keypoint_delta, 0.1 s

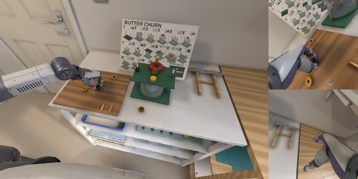R 503 300 308, 0 100 0, 63 0 78, 96, tips 15 -13 123, 24 106 124, 6 106 125, -10 40 66, -21 39 60. L -208 504 436, 0 100 0, -58 0 -81, 8, tips 15 -34 124, 24 -59 125, 6 -56 125, -10 -42 57, -22 -41 51. Base. Head 12 51. Camera 532, 0 77 64, 100 0 0

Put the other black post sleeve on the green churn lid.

R500500500t500501500i500499500m500500500r500500499l500500500 L501486499505500507495500493t501489496i499507498m500505497r500500500l500500500 B500500500
